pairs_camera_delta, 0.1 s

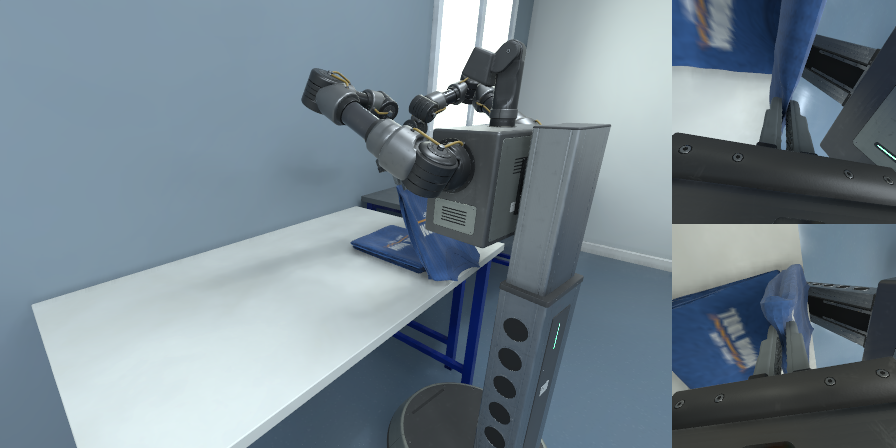R 364 -160 1281, 34 94 -1, 64 -24 -73, 7. L 224 -123 1146, 34 94 -1, 64 -24 -73, 7. Base. Camera 531, -1 -95 -33

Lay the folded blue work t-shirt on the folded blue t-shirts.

R: position x=-13 y=+10 z=+17 rotation rx=+0.1 ry=+0.0 rz=+0.1 grip=-2 | L: position x=-14 y=+10 z=+18 rotation rx=+0.1 ry=+0.0 rz=+0.1 grip=-2 | base forward=+0 left=+0 turn_left=+0.0
